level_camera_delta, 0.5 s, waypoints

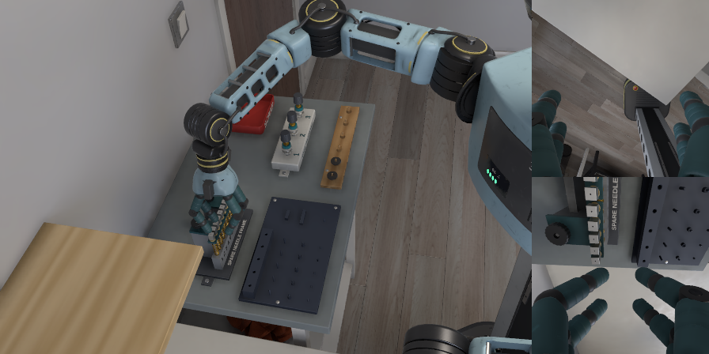R -194 909 732, -4 96 -26, 98 -1 -19, 25, tips 19 -19 131, 19 22 132, -19 21 131, -19 -22 132. L 103 787 253, 0 100 0, -35 0 94, 112, tips 19 66 131, 19 -66 131, -19 -66 131, -19 66 131. Base. Camera 1072, -8 73 68, 99 11 0

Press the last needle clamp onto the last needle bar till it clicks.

R476512499484497504490t500503500i500494500m500496500r500506500 L501500500 B500500500
